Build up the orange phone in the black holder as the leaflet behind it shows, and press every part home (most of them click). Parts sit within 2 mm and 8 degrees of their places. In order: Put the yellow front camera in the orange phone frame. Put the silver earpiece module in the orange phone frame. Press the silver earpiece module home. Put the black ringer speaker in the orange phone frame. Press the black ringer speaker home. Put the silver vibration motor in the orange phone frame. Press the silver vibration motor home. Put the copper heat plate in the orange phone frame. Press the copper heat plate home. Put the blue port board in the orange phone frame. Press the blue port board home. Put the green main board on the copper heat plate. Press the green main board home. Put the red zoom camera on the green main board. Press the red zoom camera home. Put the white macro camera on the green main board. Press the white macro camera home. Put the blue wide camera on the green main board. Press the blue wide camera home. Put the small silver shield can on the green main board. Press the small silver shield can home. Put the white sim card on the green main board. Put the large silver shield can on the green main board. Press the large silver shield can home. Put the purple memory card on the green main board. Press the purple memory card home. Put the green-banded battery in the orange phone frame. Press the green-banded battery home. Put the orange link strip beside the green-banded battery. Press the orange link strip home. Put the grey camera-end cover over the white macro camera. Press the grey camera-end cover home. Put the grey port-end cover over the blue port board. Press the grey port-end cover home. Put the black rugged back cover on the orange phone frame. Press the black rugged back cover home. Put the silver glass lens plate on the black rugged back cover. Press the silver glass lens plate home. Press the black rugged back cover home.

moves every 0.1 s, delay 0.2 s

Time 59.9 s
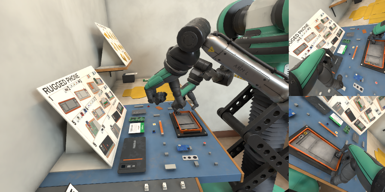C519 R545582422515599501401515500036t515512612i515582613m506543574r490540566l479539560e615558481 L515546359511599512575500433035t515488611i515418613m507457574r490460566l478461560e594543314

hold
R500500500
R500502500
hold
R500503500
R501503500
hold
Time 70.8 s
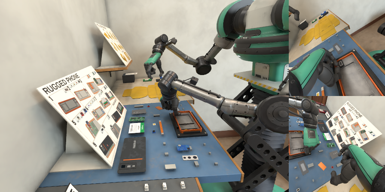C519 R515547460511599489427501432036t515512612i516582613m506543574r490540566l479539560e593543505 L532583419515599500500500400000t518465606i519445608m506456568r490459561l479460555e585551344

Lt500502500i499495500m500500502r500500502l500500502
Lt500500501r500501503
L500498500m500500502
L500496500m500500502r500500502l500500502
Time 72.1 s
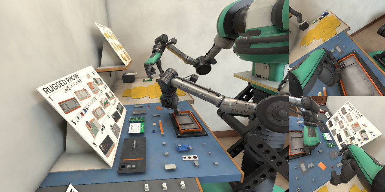C519 R515547460511599489427501432036t515512612i516582613m506543574r490540566l479539560e593543505 L532581419515599500500500400004t518467607i518439608m507456574r490460566l479461560e585551343

L506498483493487508500t498517503i498484502
L506498483493487508500t497514504i498487505
L504501486493489506500t498509504
L503503490494491504500
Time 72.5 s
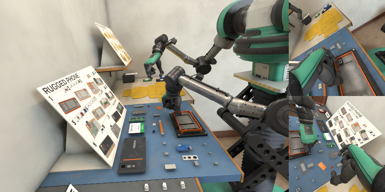C519 R515547460511599489427501432036t515512612i516582613m506543574r490540566l479539560e593543505 L533580413507600494515493401028t516482609i516423609m507456575r490460566l479461560e591552337

L501502495496495502500
L501501499
L500500500
hold
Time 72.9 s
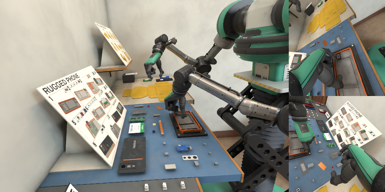C519 R515547460511599489427501432036t515512612i516582613m506543574r490540566l479539560e593543505 L534581410503599487526487404036t515488612i515418613m507456575r490460566l479461560e593553335

hold
L500501500
L500502500
L500503500
L500503500
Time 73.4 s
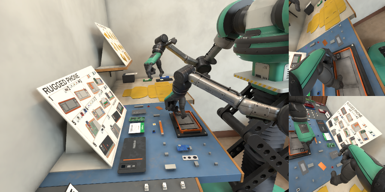C519 R515547460511599489427501432036t515512612i516582613m506543574r490540566l479539560e593543505 L534581410503599487526486404036t515488612i515418613m507456575r490460566l479461560e593553335

L500503500
hold
L501502499i500498501
hold
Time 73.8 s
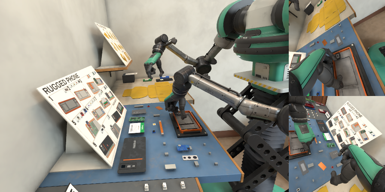C519 R515547460511599489427501432036t515512612i516582613m506543574r490540566l479539560e593543505 L534582410503599487526487404035t515488612i515420612m507456575r490460566l479461560e593553335

hold
hold
R500508499500502500500t501505494i501494494 L500492499500498499500
R500517498500504500500t501511494i501489494 L498481496500496499500i499497501
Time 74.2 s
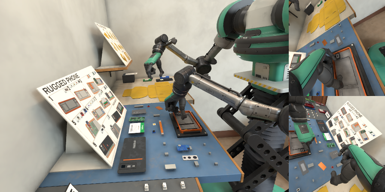C519 R515547460511599489427501432036t515512612i516582613m506543574r490540566l479539560e593543505 L534582410503599488526487404035t515488612i515419612m507456575r490460566l479461560e593553335

R500527496500506500500t501511496i501489496 L494473487502493499500i499499500
R500533495500508500500t500503499i500497499r500500499l500500499 L489471475503491498500i500501500
R500541493500509500500i500499500r499500500l500499500 L485472463504488498500
R499546492501510500500t500501500i500498500l500500501e523515486 L482471456504486498500
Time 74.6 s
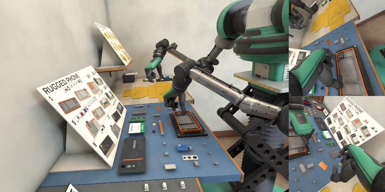C519 R515557459510599488422501438020t516522607i517571608m506543574r490540566l479539559e598546504 L532573405506599490534489407037t515488612i515417613m507456575r490460566l479461560e593552333

R499546492501511501500r500500501l500500501 L481472453504485497500
R500541493500510501500t501503500 L480473452504485497500
R500533496500508501500t500502499i500498499r500500499l500500499 L480473452504485498500e502494485
R500527498500506500500t500501500i500501500r500500499 L481473453505486498500
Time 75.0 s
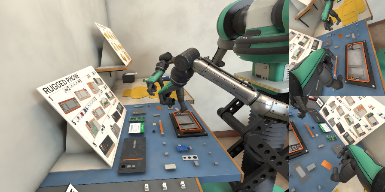C519 R514575455508599487414501449018t517523607i517569608m506543574r490540566l479539560e607551499 L525561386510600499552494415036t515488612i515418613m507456575r490460566l479461560e594549324

R500520499501504500500i500501500 L481473454505486498500
R500515499501503500500 L481474454504486499500
R500508499 L484477460504487500500
L488482469503490500500
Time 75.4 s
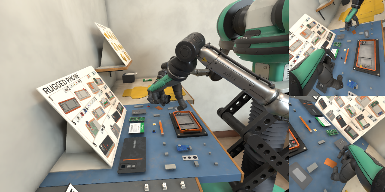C519 R514584455508599487411501455017t516524607i517570607m506543574r490540566l478539559e610553496 L518550367511599508568498427036t515488612i515418613m507456575r490460566l479461560e594546319

L493490482
L497496494500498499500
hold
hold
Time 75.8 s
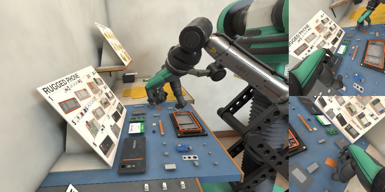C519 R514585455507599488410501456018t516524607i517570607m506543574r490540566l478539559e610553496 L515545359510599512575500434036t515488612i515418613m507456575r490460566l479461560e594544316

L500500500
hold
R500499500
hold
R500498500
R500499500
hold
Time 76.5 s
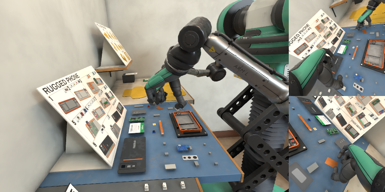C519 R514585455507599488410501456018t516524607i517570607m506543574r490540566l478539559e610553496 L515545359511599512575500434036t515488612i515418613m507456575r490460566l479461560e594544316

hold
R502504497499500500500
R503508493
R503511493
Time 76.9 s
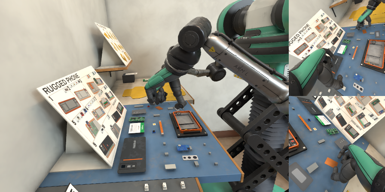C519 R514585454507599487410501456018t516524607i517570607m506543574r490540566l478539559e611553496 L515545359510599512575500434036t515488612i515418613m507456575r490460566l479461560e594544316

R502510495
R502509497500500501500
R501507498
hold
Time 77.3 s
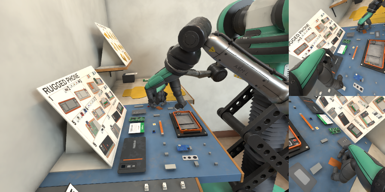C519 R515589452507599487410500456018t516524607i517570607m506543574r490540566l478539559e612554495 L515545359511599512575500434036t515488612i515418613m507456575r490460566l479461560e594544316

R500502500
hold
Rt501500500
Rt501503500i500498500
Rt501505500i500495500
hold
Ri500495500
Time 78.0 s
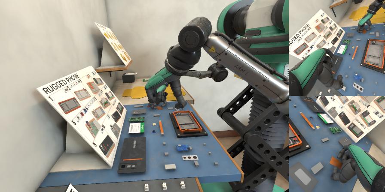C519 R516590452507599487410500456016t517525606i517569607m506543574r490540566l478539559e613554495 L515545359510599512575500434036t515488612i515418613m507456575r490460566l479461560e594544316

Ri500495501
Rt499498500i500499500
Rt500500499i501498498m500500498r500500499l501500499
Rt500501499m500500497r500500497l501500497 L500500500
